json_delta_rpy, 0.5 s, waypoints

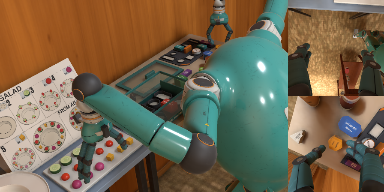R 423 -480 79, -7 10 -99, 84 54 0, 53, tips 0 -36 145, 12 35 147, -12 35 146. L 105 577 254, 0 0 -100, -1 -100 0, 126, tips 0 75 145, 12 -74 147, -12 -74 147. Base. Camera -556 1028 960, 60 -58 -55, -74 -66 -12

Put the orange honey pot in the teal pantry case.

{"right": {"position": {"x": -1.6, "y": -0.1, "z": -19.7}, "rotation": {"roll": 0.1, "pitch": -0.4, "yaw": -0.9}, "thumb": {"thumb_x": 0.0, "thumb_y": 0.6, "thumb_z": 0.0}, "index": {"index_x": 0.0, "index_y": -0.5, "index_z": 0.1}, "middle": {"middle_x": 0.0, "middle_y": -0.4, "middle_z": 0.1}}, "base": {"forward": 0.0, "left": -0.1, "turn_left": 0.0}}
